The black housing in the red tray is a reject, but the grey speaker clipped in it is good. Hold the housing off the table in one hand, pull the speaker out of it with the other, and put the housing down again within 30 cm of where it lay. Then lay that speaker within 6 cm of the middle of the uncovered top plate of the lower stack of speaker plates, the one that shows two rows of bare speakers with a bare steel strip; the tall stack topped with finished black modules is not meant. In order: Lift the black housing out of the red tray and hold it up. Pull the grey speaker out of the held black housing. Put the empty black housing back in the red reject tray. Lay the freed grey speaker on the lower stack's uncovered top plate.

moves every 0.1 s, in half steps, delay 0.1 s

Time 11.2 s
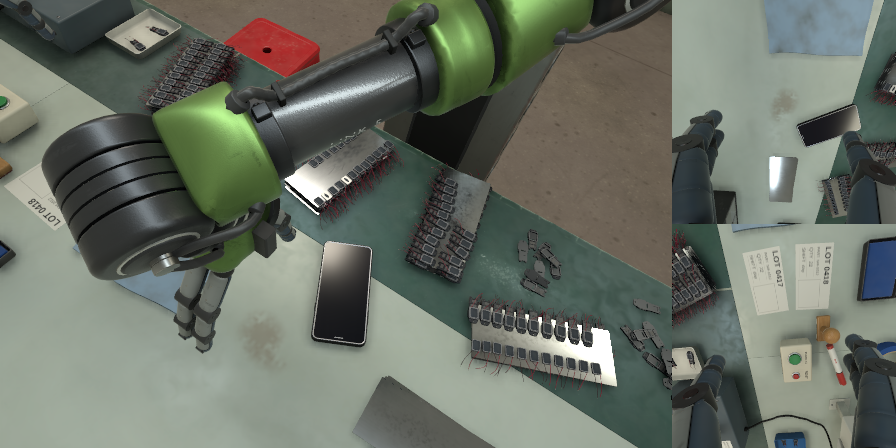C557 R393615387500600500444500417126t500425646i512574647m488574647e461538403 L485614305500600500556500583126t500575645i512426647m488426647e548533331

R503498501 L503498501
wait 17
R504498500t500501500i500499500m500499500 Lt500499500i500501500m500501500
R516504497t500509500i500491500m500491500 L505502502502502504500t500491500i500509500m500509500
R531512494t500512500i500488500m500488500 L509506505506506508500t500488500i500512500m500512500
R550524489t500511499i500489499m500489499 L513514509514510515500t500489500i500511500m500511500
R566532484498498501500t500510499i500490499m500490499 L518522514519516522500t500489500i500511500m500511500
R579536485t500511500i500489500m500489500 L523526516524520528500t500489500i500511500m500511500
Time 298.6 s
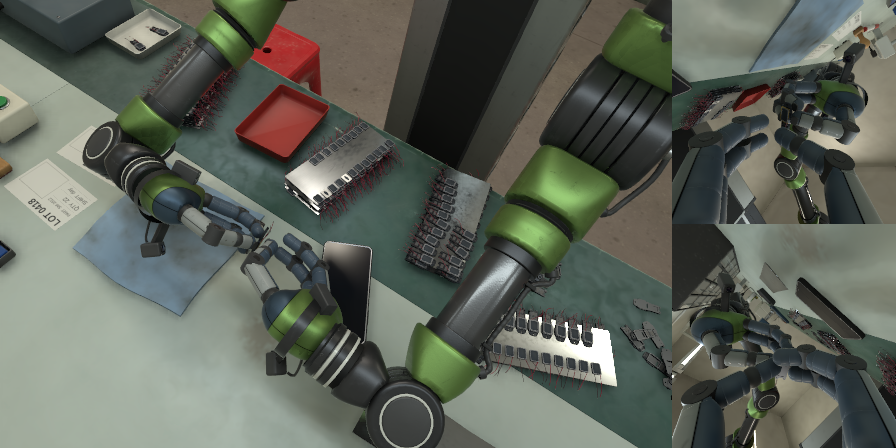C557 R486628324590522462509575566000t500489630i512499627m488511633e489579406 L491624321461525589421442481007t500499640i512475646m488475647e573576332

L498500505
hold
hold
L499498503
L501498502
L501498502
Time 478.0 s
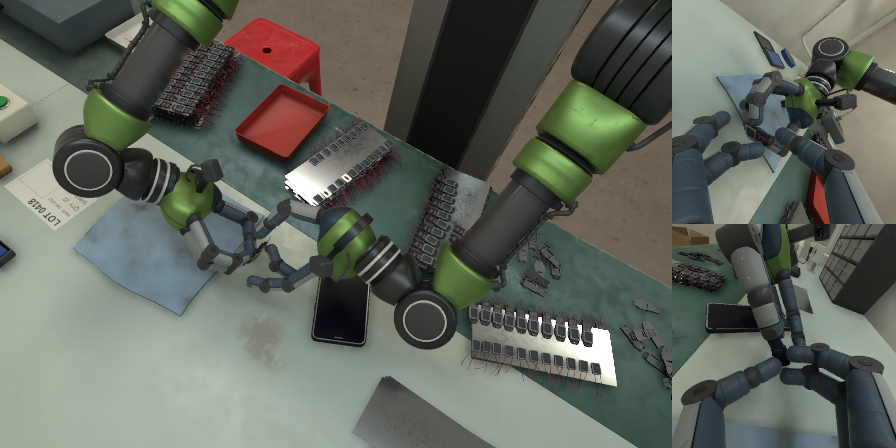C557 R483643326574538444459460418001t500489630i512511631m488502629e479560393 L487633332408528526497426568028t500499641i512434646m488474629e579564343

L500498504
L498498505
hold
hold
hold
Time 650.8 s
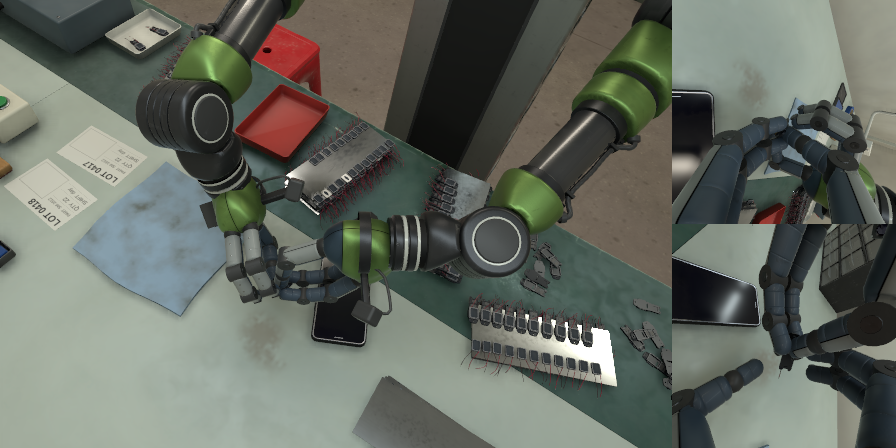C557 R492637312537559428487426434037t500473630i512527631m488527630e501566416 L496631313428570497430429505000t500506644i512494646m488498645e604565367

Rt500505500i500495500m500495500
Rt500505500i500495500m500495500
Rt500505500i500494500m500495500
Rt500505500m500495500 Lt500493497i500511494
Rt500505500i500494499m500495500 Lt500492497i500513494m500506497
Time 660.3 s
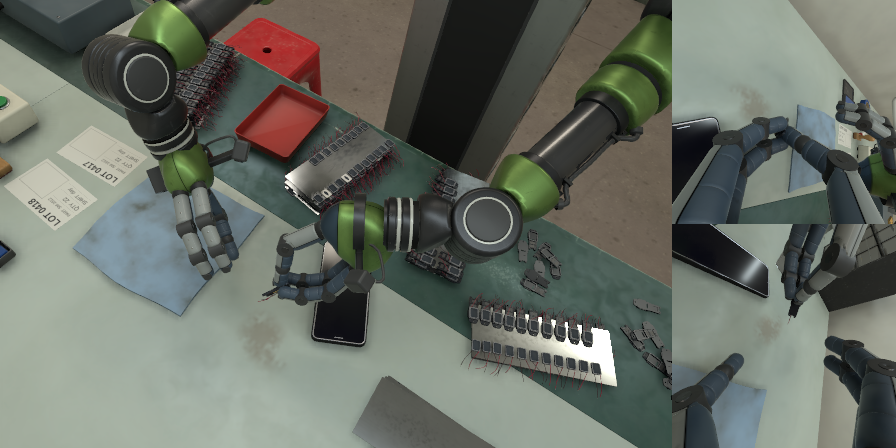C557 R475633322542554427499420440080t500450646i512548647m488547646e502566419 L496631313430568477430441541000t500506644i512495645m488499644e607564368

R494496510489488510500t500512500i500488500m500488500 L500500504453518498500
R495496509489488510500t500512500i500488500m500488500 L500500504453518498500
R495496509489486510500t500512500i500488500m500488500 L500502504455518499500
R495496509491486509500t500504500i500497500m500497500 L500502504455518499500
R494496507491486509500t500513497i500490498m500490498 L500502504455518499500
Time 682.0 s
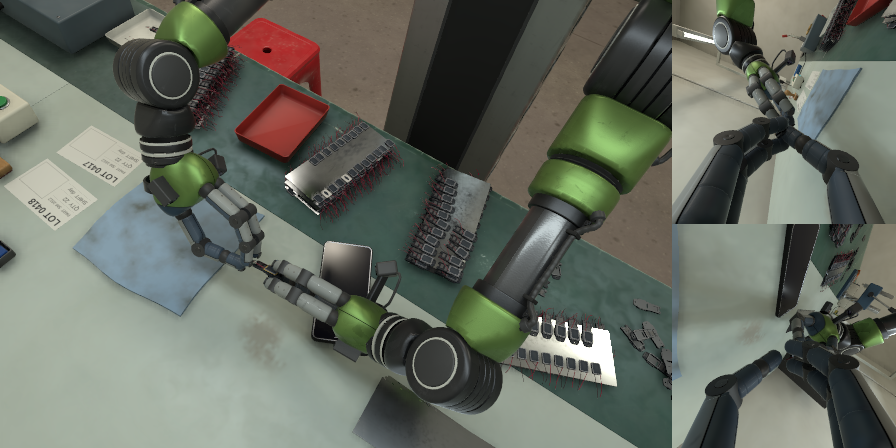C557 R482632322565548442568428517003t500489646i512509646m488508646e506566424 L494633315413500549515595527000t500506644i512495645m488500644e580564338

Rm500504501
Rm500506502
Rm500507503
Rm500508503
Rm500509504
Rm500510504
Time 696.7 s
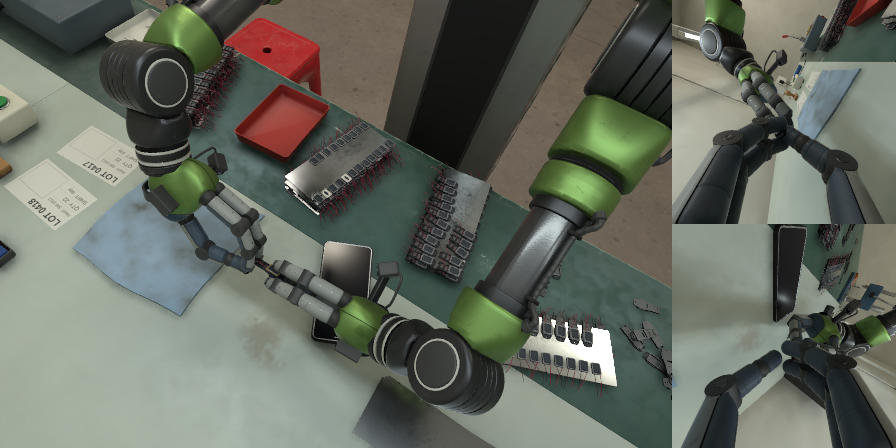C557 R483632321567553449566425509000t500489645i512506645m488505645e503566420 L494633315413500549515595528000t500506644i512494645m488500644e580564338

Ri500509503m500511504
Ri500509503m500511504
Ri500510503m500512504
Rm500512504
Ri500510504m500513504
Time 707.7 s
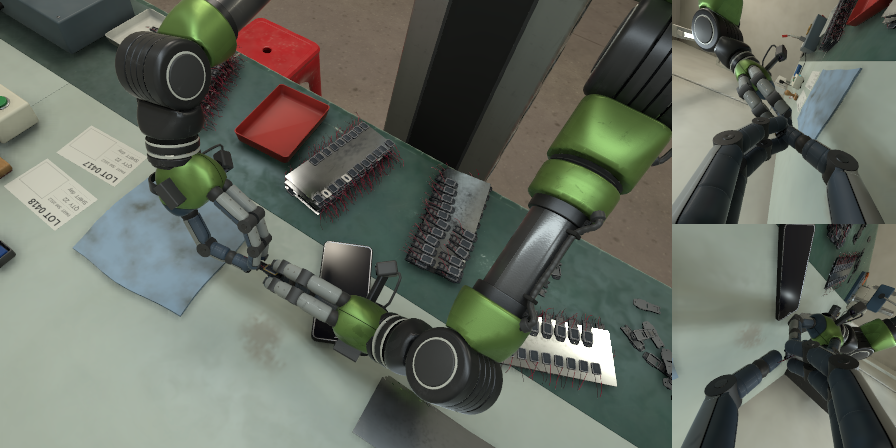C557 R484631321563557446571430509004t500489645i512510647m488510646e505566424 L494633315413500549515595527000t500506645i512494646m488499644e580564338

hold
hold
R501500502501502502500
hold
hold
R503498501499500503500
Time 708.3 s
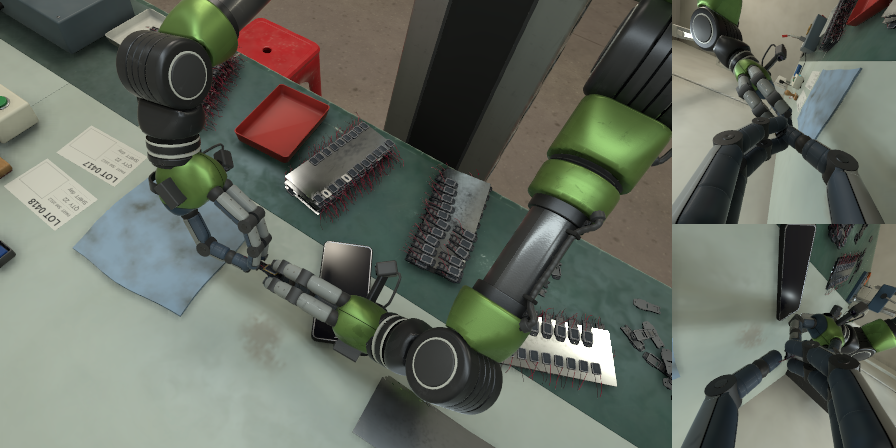C557 R484631321562558446572431508004t500489645i512510647m488510646e505566424 L494633315413500549515595527000t500506645i512494646m488499644e580564338

hold
R503498501501500502500
R501498502501502502500
hold
R501500502501502502500t500501501
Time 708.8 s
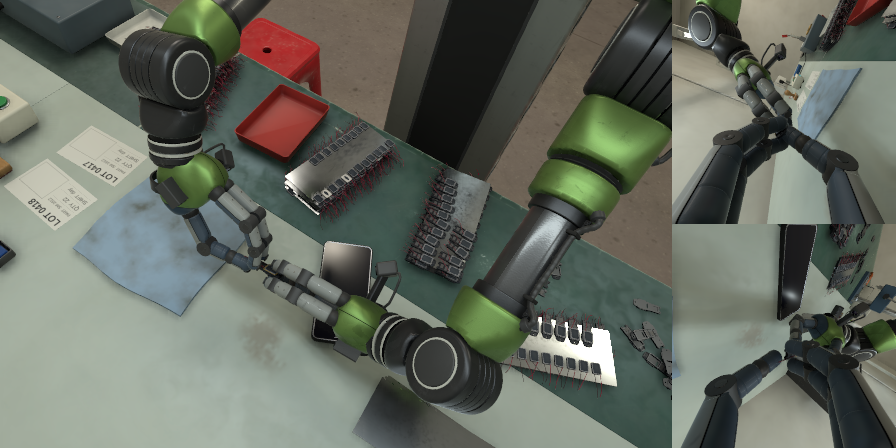C557 R484631321561558446573432508004t500489645i512510647m488510646e505566425 L494633315413500549515595527000t500506645i512494646m488499644e580563338

hold
R501500502501500502500
R501498502501500502500
R501498502502502504500t500500499
Rt500500498
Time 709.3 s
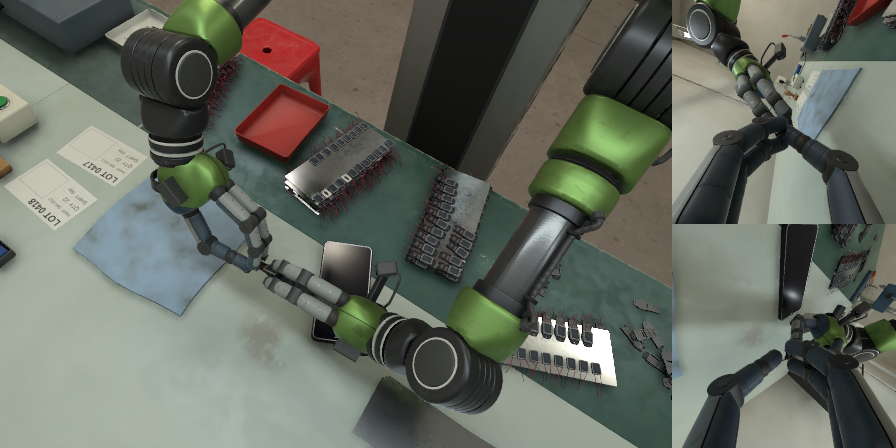C557 R484631321560559446573432507003t500489646i512510647m488510646e506566425 L494633315413500549515595527000t500506645i512494646m488499644e580563338

Rt500500497
hold
Rt500500499
Rt500500501
Rt500500503
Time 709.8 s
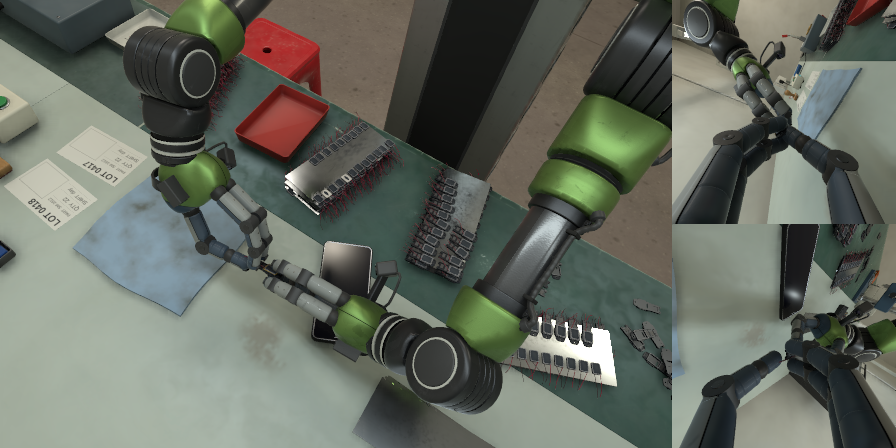C557 R484631321559560446574433506004t500489644i512510647m488510646e506566425 L494633315413500549515595527000t500506645i512494646m488499644e580563338

Rt500501504
Ri500499500
Rt500501500
Rt500500498
Rt500500498i500500499
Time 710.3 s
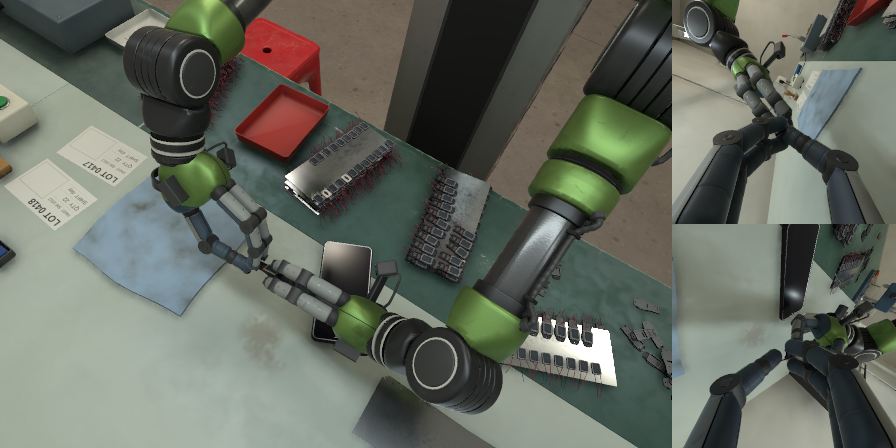C557 R484631321559560446574433506003t500489647i512510647m488510646e506566425 L494633315413500549515595527000t500506645i512494646m488499644e580563338

R503500501501500502500t500500497
R503500501503502505500 Lt500494498i500506498
R503498501504504509500
R501498502506506513500i500499501
R501498502506506513500t500501501m500499500
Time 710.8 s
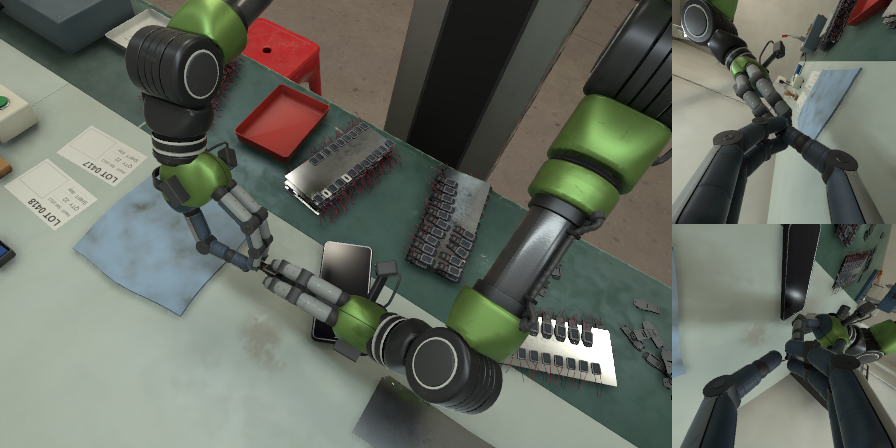C557 R484631321556563446576435504004t500489644i512510646m488510646e506566426 L494633315413500549515595527000t500506645i512494646m488499644e580563338

R501498502509508514500t500501502
R502498499506508513500t500502503i500498501m500498501
R500498500504506509500i500498500
Rt500503500m500498500
Lt500494497i500507497m500503499
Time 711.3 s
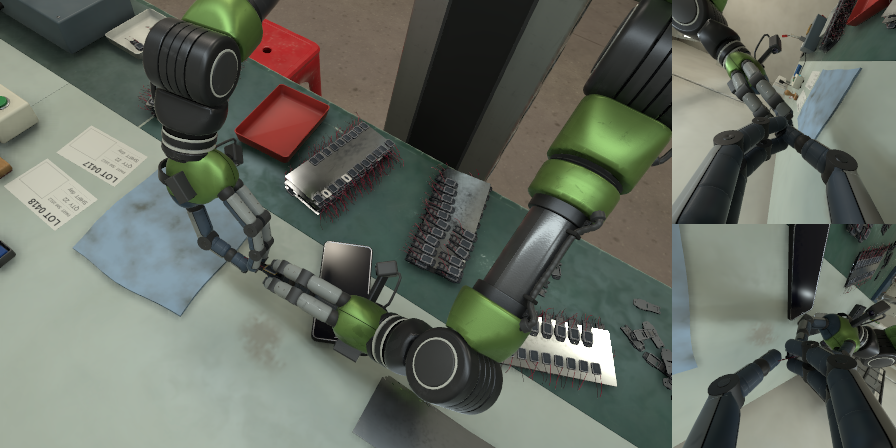C557 R484631321549569447581441498004t500488648i512510648m488509648e506566428 L494633315413500549515595527000t500506645i512494646m488499644e580563338

R503500501501500502500 Lt500493497i500508497
hold
Lm500504498
Lt500493496i500508496
Lt500492496
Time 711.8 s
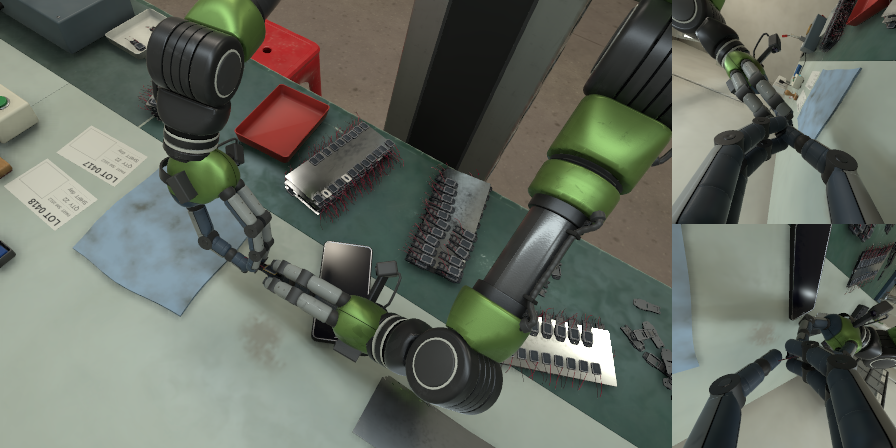C557 R484631321548570447581442497003t500489647i512510648m488509647e506566428 L494633315413500549515595527000t500506645i512494646m488499644e580563338

Li500509496m500504498
R501498502502502504500
R501498502506504508500 Lt500491496m500505498
R503498501508506512500
R503498501509508514500 Li500509496
R503498501507508514500
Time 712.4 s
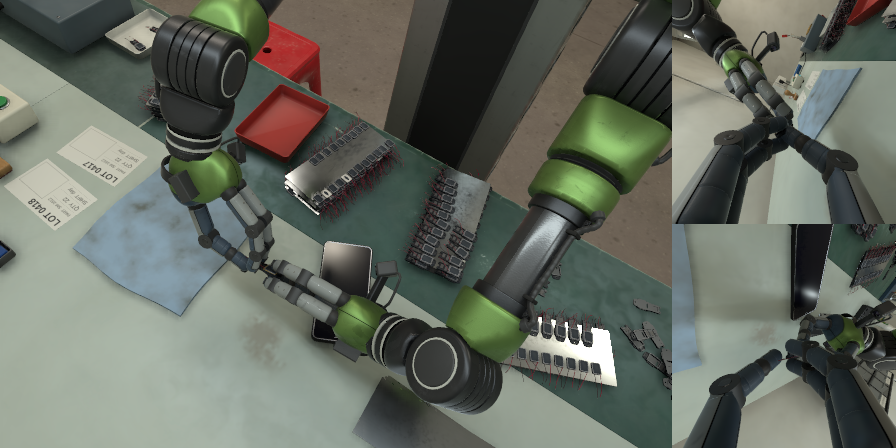C557 R484631321544573448584445494003t500489647i512510648m488509647e505566428 L494633315413500549515595527000t500506644i512495646m488499644e580563338

R503498501506508513500 Lt500490495i500510495
Lm500505497
R503500501503502505500 Lt500489495m500506497
Li500510495
hold
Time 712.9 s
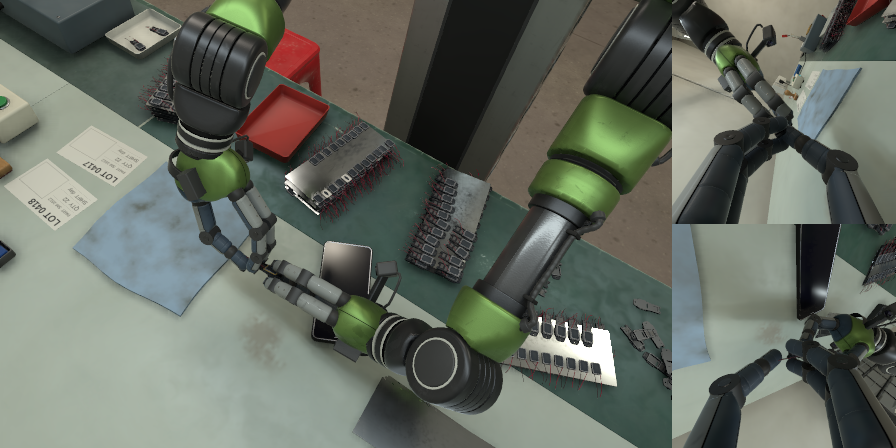C557 R484631321537577449587451489004t500489648i512510648m488509647e505566429 L494633315413500549515595527000t500506644i512495646m488500644e580563338

Rt500500497i500499498m500501499 Lt500488494i500511495m500506497
Rt500501495i500498497m500502498
Rt500500495i500497496
Rt500502495i500496497m500502499
Rt500504497i500495498m500502501
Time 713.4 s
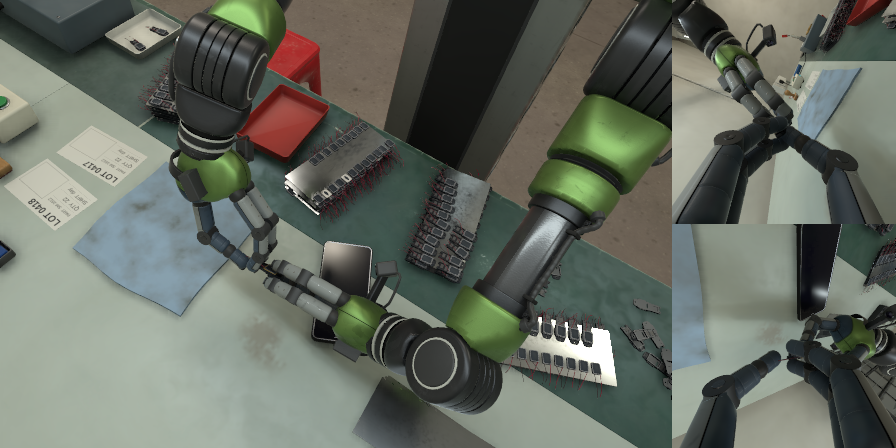C557 R484631321537578449587451489006t500488643i512511645m488510645e505566429 L494633315413500549515595527000t500506644i512495646m488500644e580563338

Rt500505501i500494500m500502503
R500500500
R500502500
hold
R500502500
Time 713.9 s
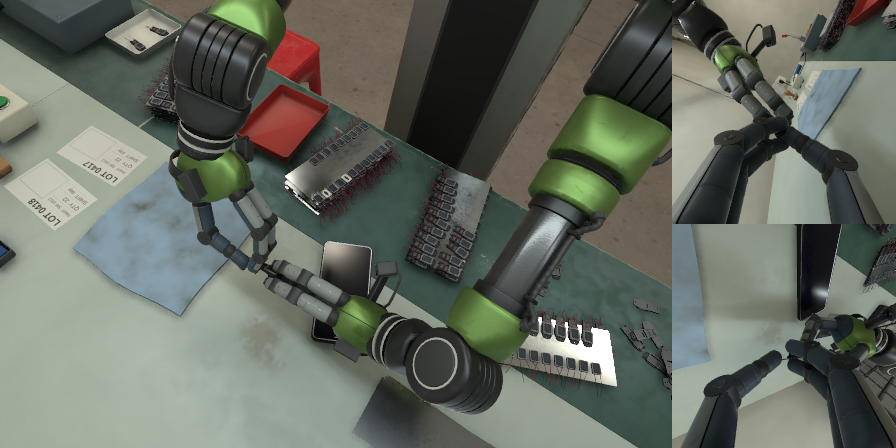C557 R484631321537578449587451489004t500489645i512510647m488510647e505566429 L494633315413500549515595527000t500506644i512495646m488500644e580563338

R500502500
hold
R502502499
hold
hold
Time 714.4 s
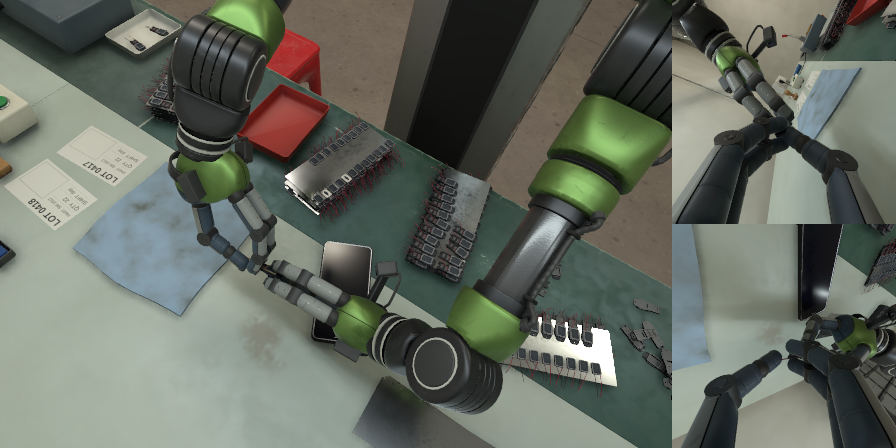C557 R484632321537578449587451489004t500489645i512510647m488511647e505566428 L494633315413500549515595527000t500506644i512495646m488500644e580563338

hold
Rt500508498i500499499m500498499
Rt500512497i500498499
Rt500516496i500497499m500497499
Rt500516495i500495499m500497499
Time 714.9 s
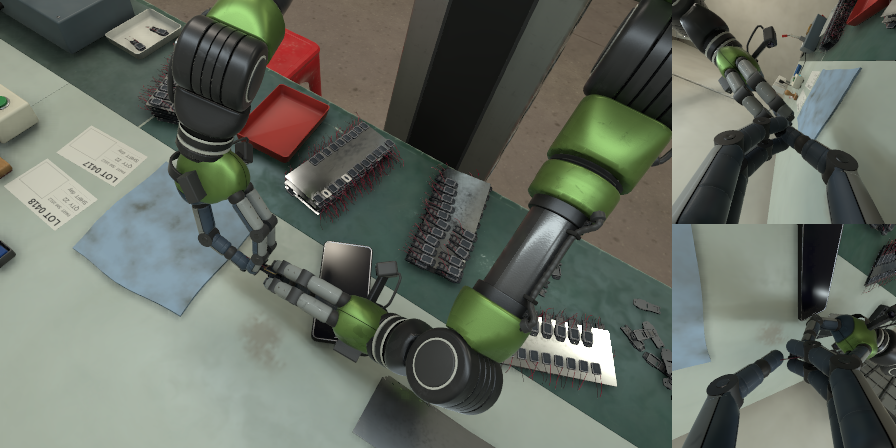C557 R484632321537578449587451489000t500493645i512512647m488510647e505566428 L494633315413500549515595527000t500506644i512495646m488500644e580563338

Rt500513494i500493498
Rt500508494i500490497
hold
hold
hold
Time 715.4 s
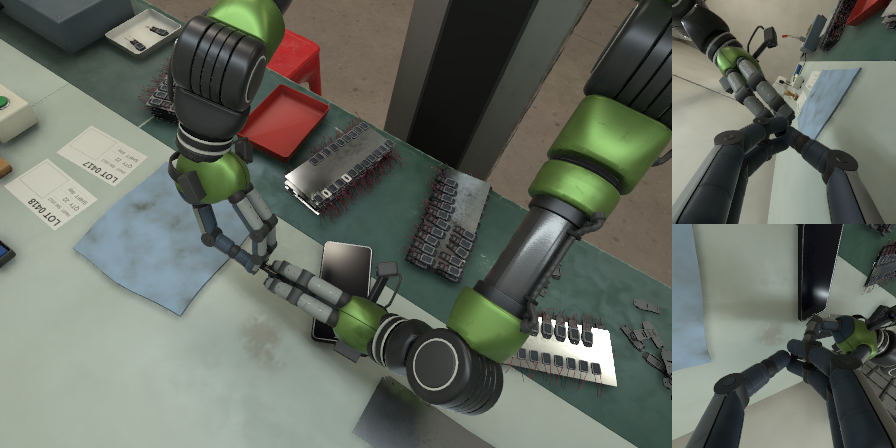C557 R484632321538578449587451490000t500497643i512511647m488509646e505566428 L494633315413500549515595527000t500506644i512495646m488500644e580563338

hold
Lt500500499i500497502m500501500
Lt500499500i500495503m500501500
Lt500499500i500495503m500501500
Li500494503m500500499
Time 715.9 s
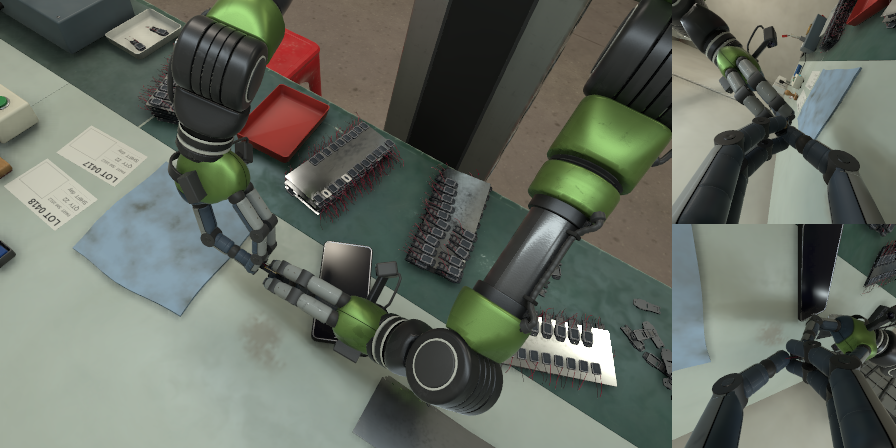C557 R484632321538578449587451490000t500498643i512511647m488508646e505566428 L494633315413500549515595527000t500507645i512493647m488499645e580563338

Li500496501
Li500498500
Lt500499500i500501498m500501500
Li500503498
Li500505497
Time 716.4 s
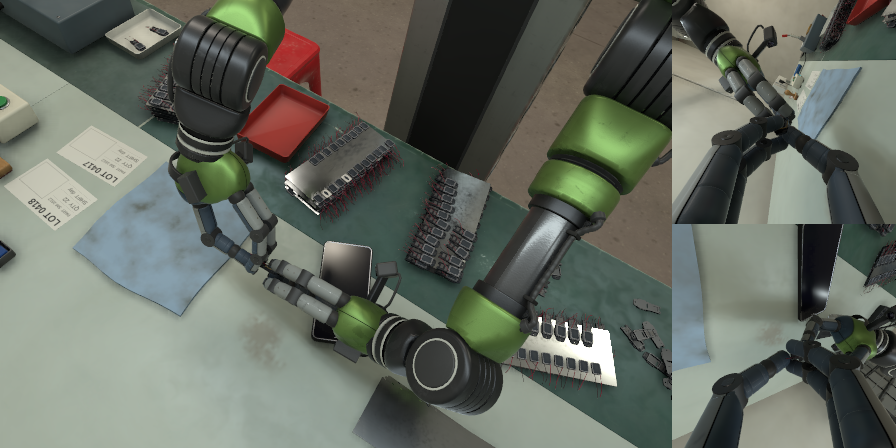C557 R484632321538578449587451490000t500498643i512511647m488508646e505566428 L494633315413500549515595527000t500507645i512492647m488499645e580563338

Li500507497
Lt500499500i500508497
Li500508498
Lt500499499
Lt500499499i500507498
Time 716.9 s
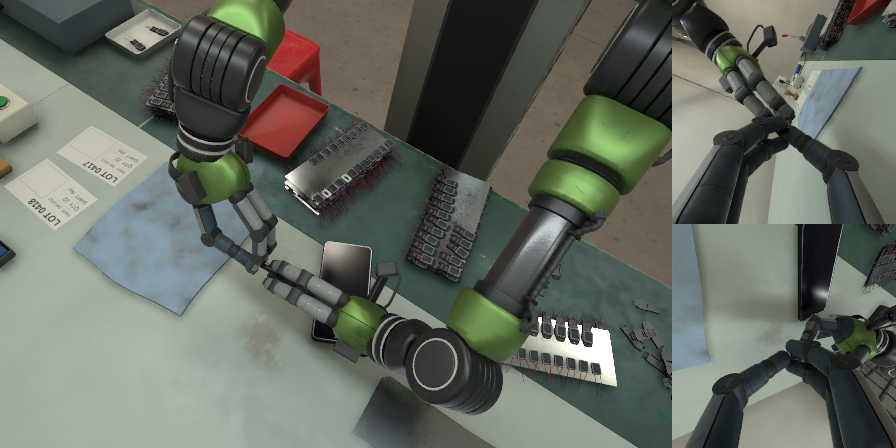C557 R484632321538578449587451490000t500498643i512510647m488508646e505566428 L494633315413500549515595527000t500508646i512494647m488499644e580563338

Lt500499500i500499499
Lt500499500i500495499
hold
Li500495499
Li500493501
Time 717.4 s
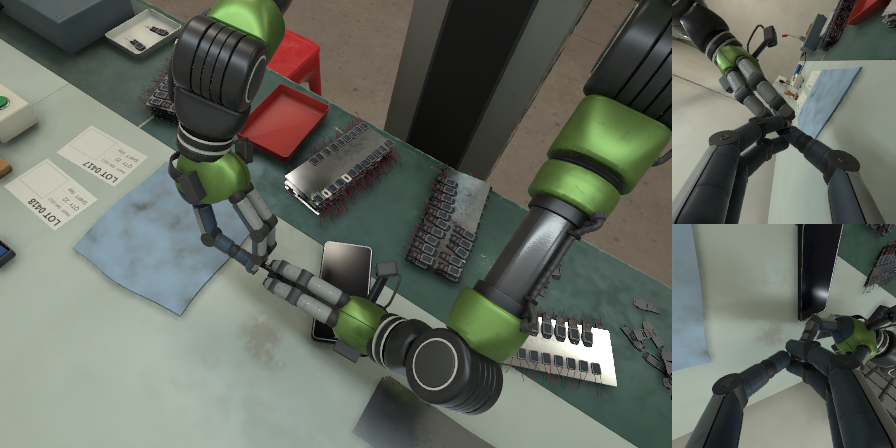C557 R484632321538578449587451490000t500498643i512510646m488508646e505566428 L494633315413500549515595527000t500509646i512490646m488499644e580563338

Li500492502
Li500494503
Rt500493503i500502501m500502501 Li500500502
Ri500507503 Li500503500
Rt500493503i500506502 Li500504498
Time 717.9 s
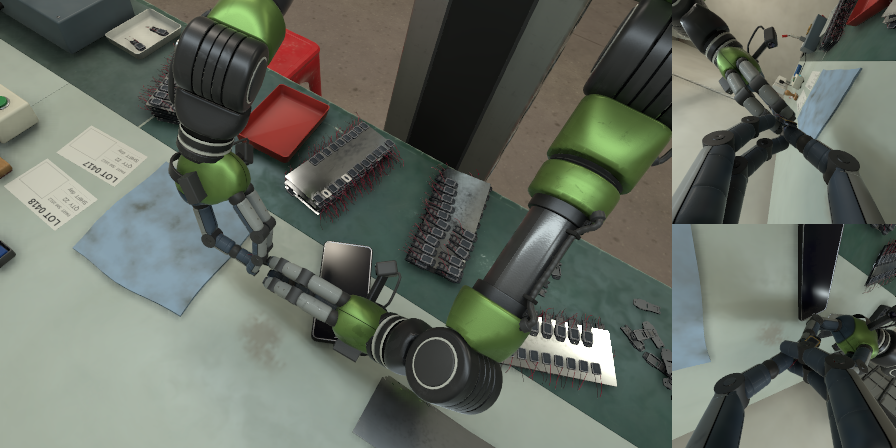C557 R484632321537578449587452489000t500497643i512508646m488510647e505566428 L494633315413500549515595527000t500509646i512484649m488499644e580564338

Ri500502500 Li500503498
hold
hold
hold
hold
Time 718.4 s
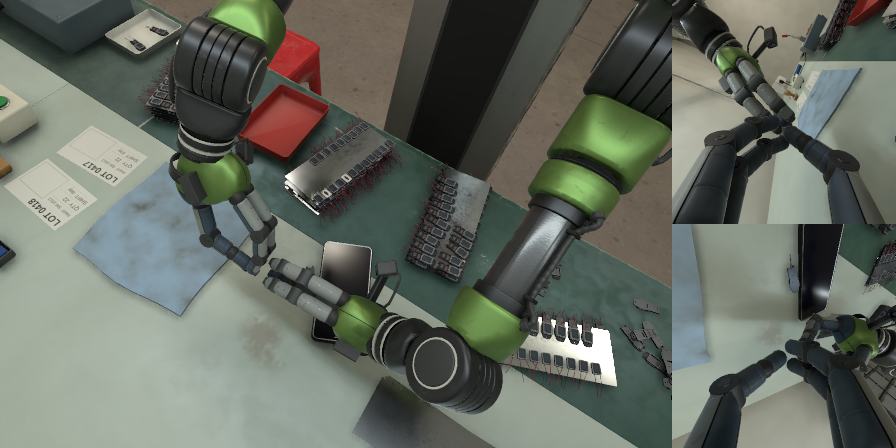C557 R484632321537578449587452489000t500494644i512510646m488510647e505566428 L494633315413500549515595527000t500509646i512487647m488499644e580563338

hold
hold
R489492510
R477484517
R460472528
R446462536
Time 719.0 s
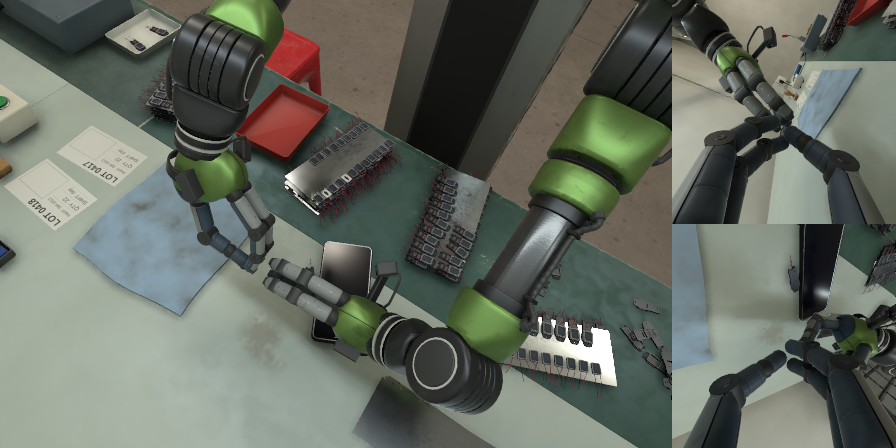C557 R482630322537578449587452489000t500494644i512510646m488510647e506565429 L494633315413500549515595527000t500509646i512487647m488499644e580563338

R437458541
R436456542
R443460538
R455468530
R472480520
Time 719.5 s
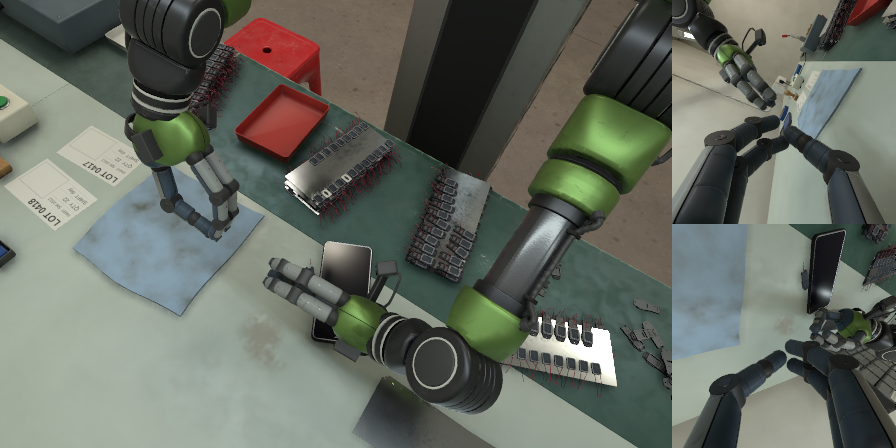C557 R470623329537578449587451489000t500494644i512510646m488510647e509565430 L494633315413500549515595527000t500509646i512487647m488499644e580563338

R485488511
hold
hold
hold
R495496504499512489500 L501496497502502490500
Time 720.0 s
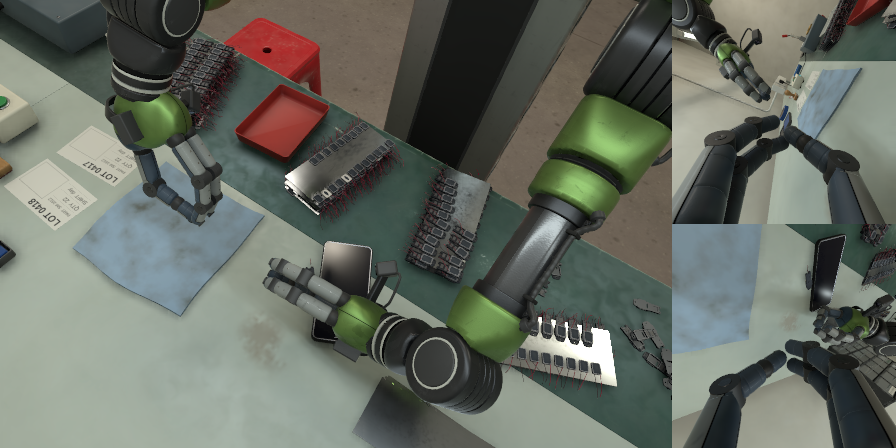C557 R467621331537578449587452489000t500494644i512510646m488510647e509565430 L494633315413500549515595527000t500509646i512487647m488499644e580563338

R489492510499522479500 L499494494506506480500
R482488513499530470500 L498492490508508470500
R480486514499530465500 L496492491508508465500
R480486514498532463500 L496492491507506463500
R480486514498532463500 L498492492505506464500
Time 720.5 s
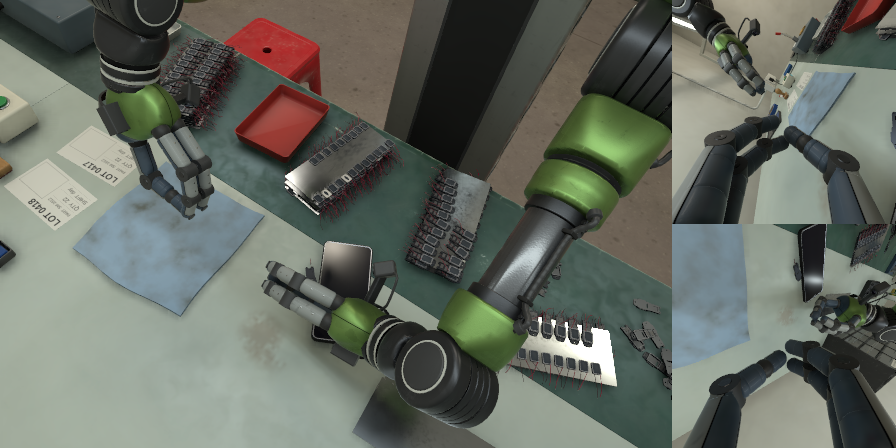C557 R464619333541570442574437476000t500494644i512510646m488510647e509565427 L493632313416513553533589531000t500508646i512487647m488499644e578563337

R481486516498532463500 L499492494504504463500
R481486516498532463500 L499492494503504463500
R481486516498530463500 L499494494500502462500
R483486515496530464500 L499494494498502463500
R482486513496530464500 L501496497495502462500
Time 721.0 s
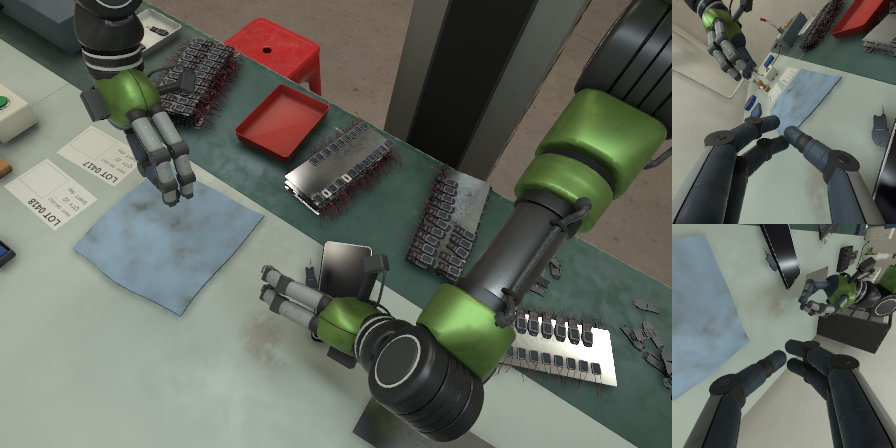C557 R460616335544558432549421463000t500494644i512510646m488510647e509566425 L493631312423533555555577531000t500508646i512487647m488499644e576562336

R483488515497528466500 L499498498494500465500
R487490510498520477500 L502498499494500474500
hold
R499498503499504494500 L503498501
hold
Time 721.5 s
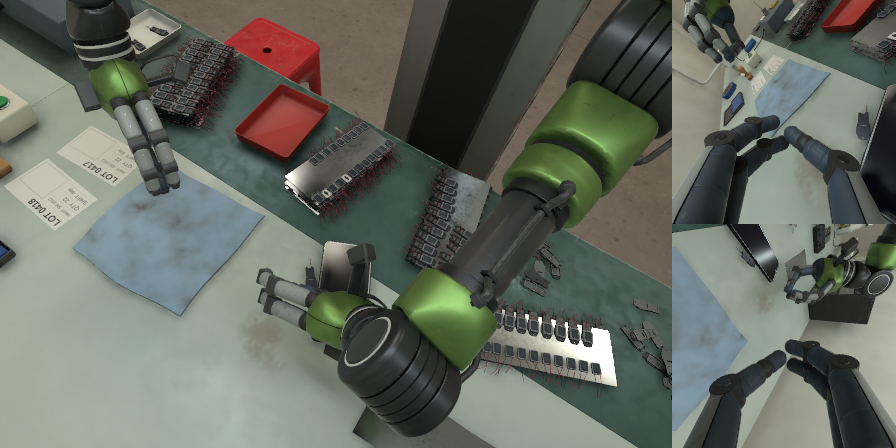C557 R458614337543551425531414460000t500494644i512510646m488510647e508566423 L493632312430546554567568529000t500508646i512487647m488499644e575562336

hold
R501498502
Lm500499500
Lt500509503i500491503m500490504
Lt500525507i500476504m500468508
Lt500550504i500456503m500450506
Lt500553498i500457499m500440498
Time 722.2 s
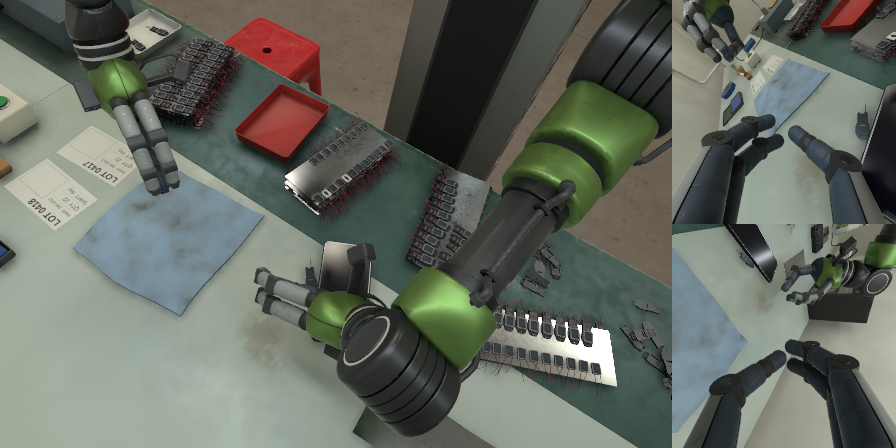C557 R457614337543550425530414459000t500494644i512510646m488510647e508566423 L493632312430546554567568529033t500525651i512472650m488480651e575562336

Lt500538494i500467497
Lt500521494i500478495m500475494
hold
hold
R495496504499508489500 L501500502497498488500t500497499i500503499m500503499
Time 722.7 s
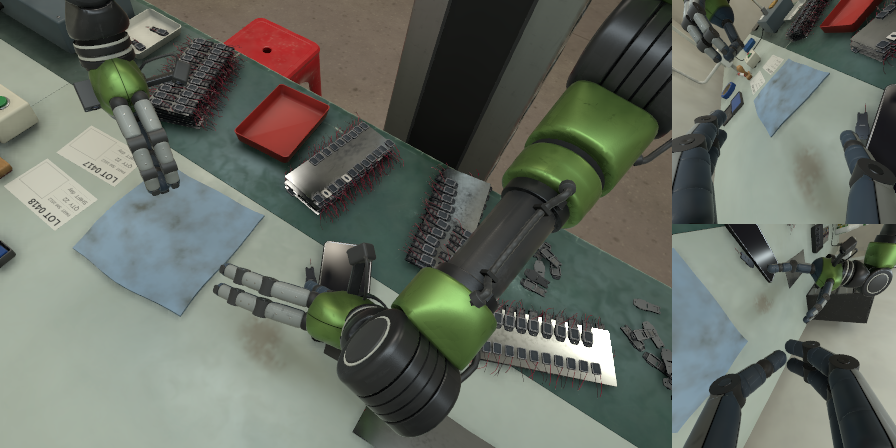C557 R457614337543550425530414459000t500494644i512510646m488510647e508566423 L493632312430546554567568529126t500574646i512427647m488427647e575562336

R491492509497518479500 L504502503494498478500t500489500i500512500m500512500
R484488512495524471500 L504502503490496469500t500489500i500512500m500512500
R483486515495526467500 L504504505488496466500t500489500i500511500m500511500
R481486516494526465500 L505506506486494465500t500489500i500511500m500511500
R483486515494526465500 L506508508483494464500t500489500i500511500m500511500
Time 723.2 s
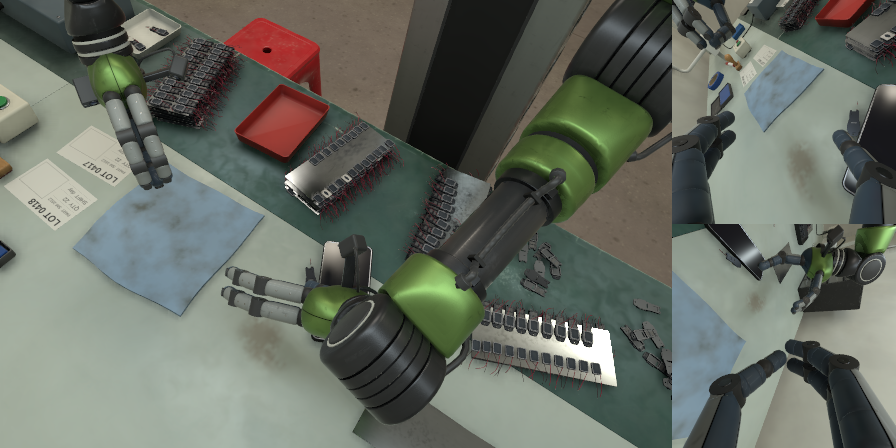C557 R455613338541542419512410459000t500494644i512510646m488510647e507566422 L494633312437560550577558528102t500560646i512442647m488442647e573562337

R483486515494526465500 L509510509481492465500t500490500i500511500m500511500
R485486514493526466500 L510512511478492468500t500490499i500511497m500511497
R483488515493524466500 L510514513476490469500t500490494i500511492m500511492
R483488515493524466500 L511514515475490470500t500489490i500513486m500513486
R482488513491522467500 L512516516475490470500t500487485i500512487m500512487
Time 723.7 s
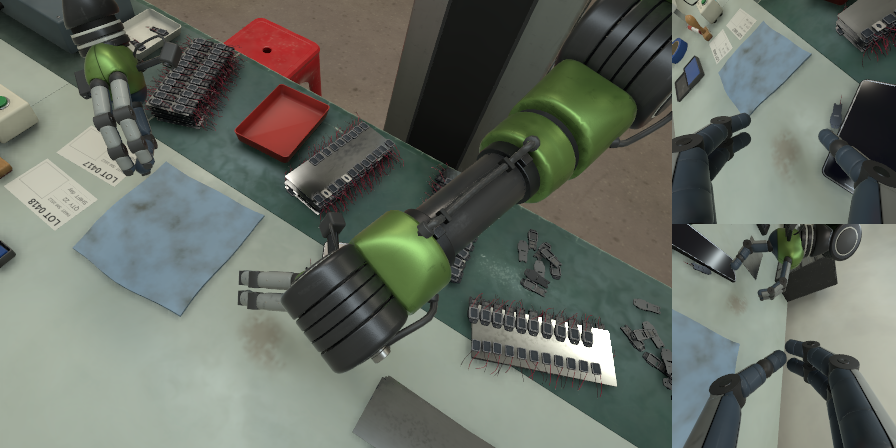C557 R451610341534530411483409463000t500494644i512510646m488510647e506566421 L495635313451579537587543525066t500543643i512461641m488461641e573563341

R484488512492522469500 L513518518473488471500t500488489i500511492m500511492
R489490510493516477500 L513520518472488473500t500489494i500510497m500510497
L514520520470486474500t500490498i500506499m500506499
L515522522469486477500t500494499i500506499m500506499
L515524522467486478500t500494500i500505500m500505500
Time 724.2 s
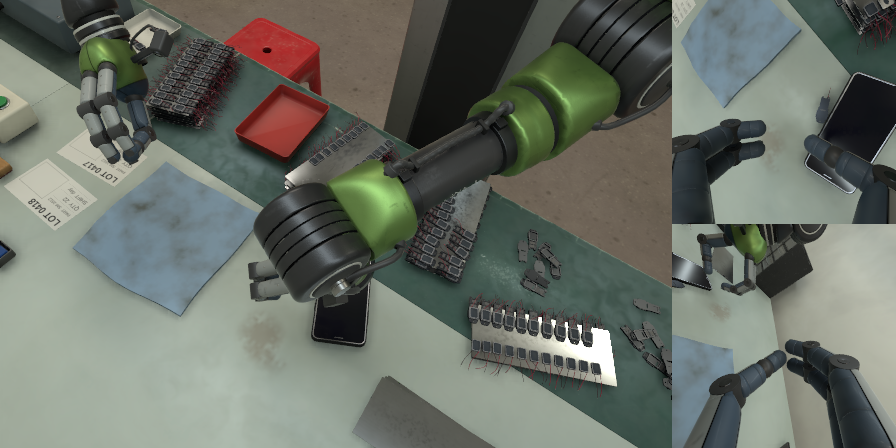C557 R448608342528521406464412470000t500494644i512510646m488510647e506566420 L498640316465592518592530526033t500525630i512476631m488476631e574563345

L517526523466486481500t500497498i500502499m500502499
L517526523465484481500t500491495i500507497m500506497
L518526525465484483500t500497499i500502499m500502499
L516524524465484486500t500494498i500505499m500505499
L513518518473488491500t500503503i500498502m500499502
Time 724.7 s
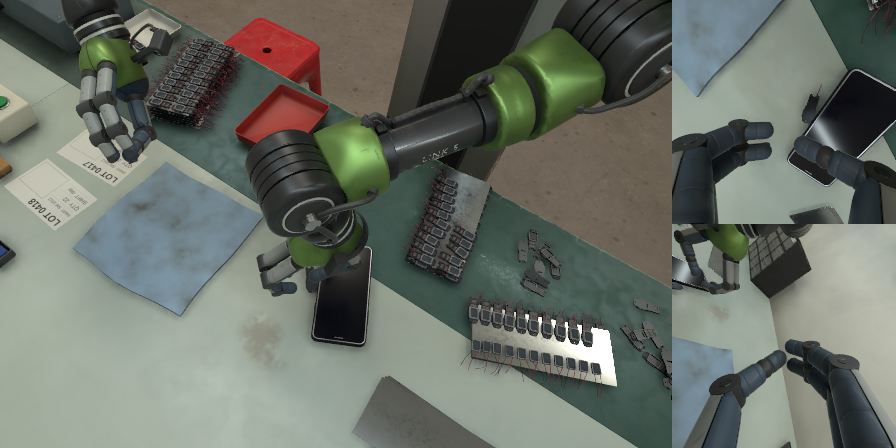C557 R448608342528521406463412470000t500494644i512510646m488510647e506566420 L501645320478597493593524530019t500518627i512482629m488482629e575564350

hold
hold
hold
hold
hold
hold
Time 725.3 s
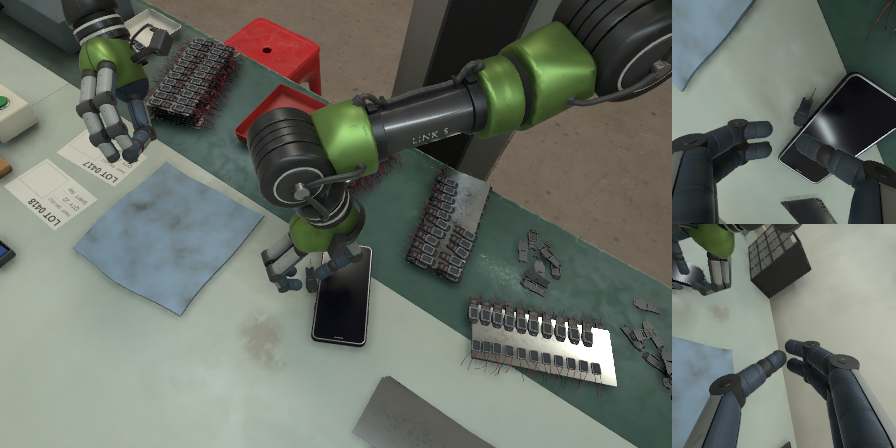C557 R448608342528521406463412470000t500494644i512510646m488510647e506566420 L502647322481597483592523531023t500520630i512481631m488481631e575564351

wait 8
L503500501
R504498500
hold
hold
hold
L499510503
L494522507
L490532511
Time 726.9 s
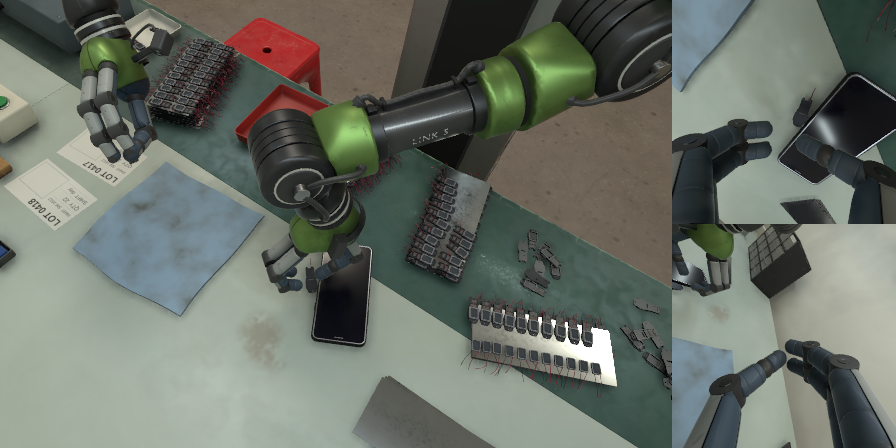C557 R448608342528521406463412470000t500494644i512510646m488510647e506566420 L502648322481597483592523531023t500520630i512481631m488481631e575564351

L491534513
L492528511
L496520506
L499514503
L501510502
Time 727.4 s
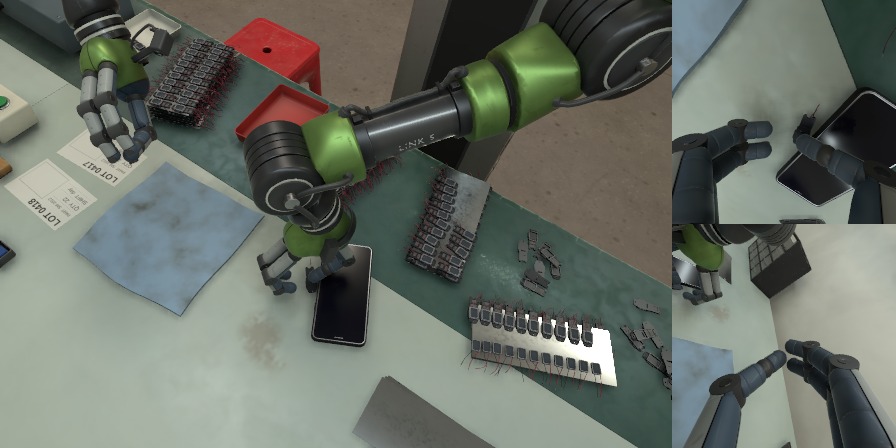C557 R448608342528521406463412470000t500494644i512510646m488510647e506566420 L500654324481597483592523531023t500520630i512481631m488481631e571563350

hold
L503504501
hold
hold
L497502499500500500500t500502501
L495500498
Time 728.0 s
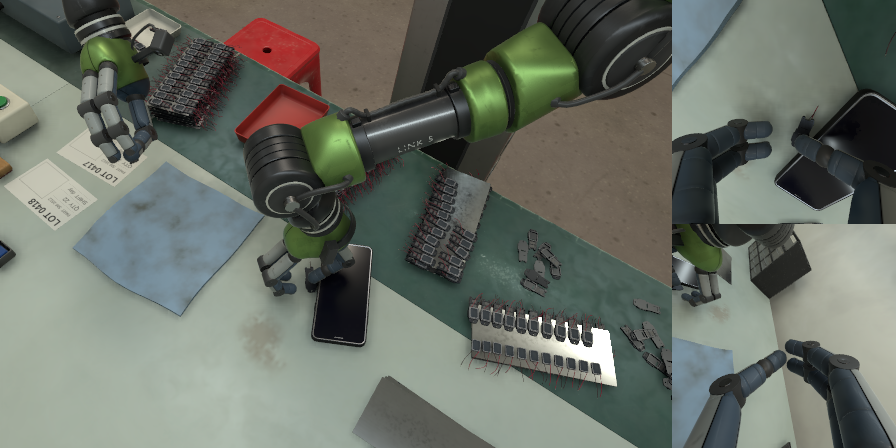C557 R448608342528521406463412470000t500494644i512510646m488510647e506566420 L500654324481597483592523531021t500519628i512481631m488481631e571563350

L488500499t500503502
L484500499
L479502497
L476502496
L471500496
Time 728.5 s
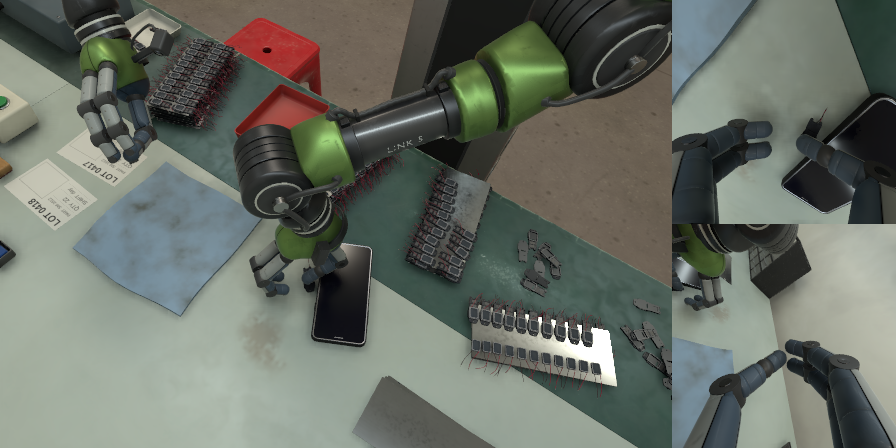C557 R448608342528521406463412470000t500494644i512510646m488510647e506566420 L497655323482597483592523531023t500521630i512481631m488481631e567562349

L471500496
L474498497
L479498497t500499500
Lt500499499
hold
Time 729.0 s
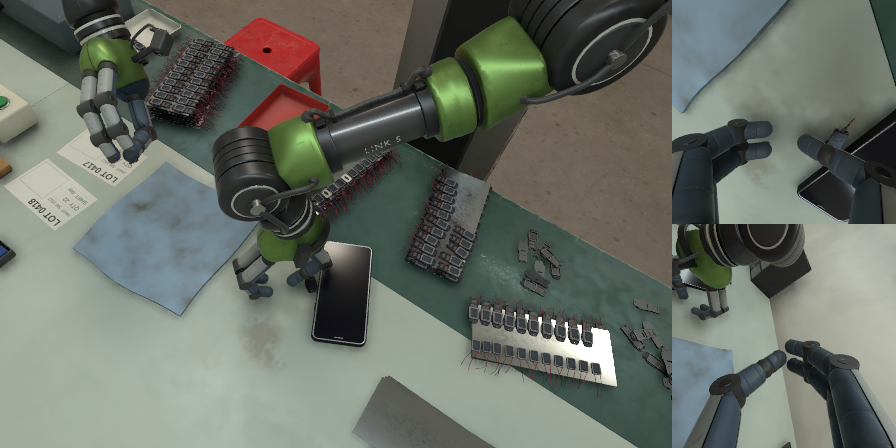C557 R448608342528521406463412470000t500494644i512510646m488510647e506566420 L491655322481597483592523531024t500521630i512481631m488481631e561560347

hold
hold
L500488500
L503476501
L515464504
L530458508
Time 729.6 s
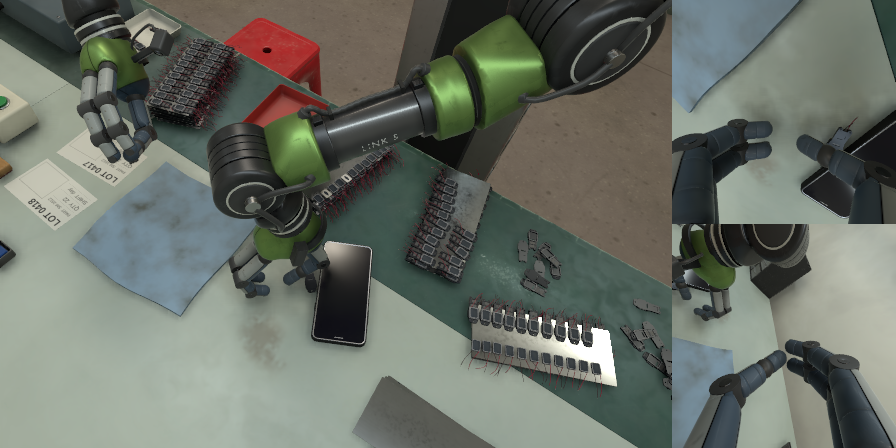C557 R448608342528521406463412470000t500494644i512510646m488510647e506566420 L491652322481597483592523531023t500521629i512481631m488481631e563561348

L545458512
L555464514
L553472513
L543478511
L528486507
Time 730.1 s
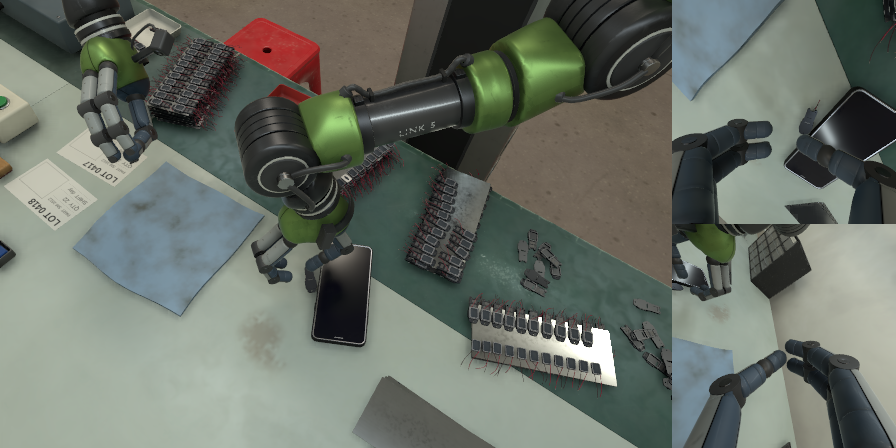C557 R448608342528520406463412470000t500494644i512510646m488510647e506566420 L500645325481597483592523531023t500521629i512481631m488481631e575564351

hold
hold
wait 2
Lt500497502i500501502m500500502
Lt500483509i500503511m500503511
Lt500467510i500507520m500507520
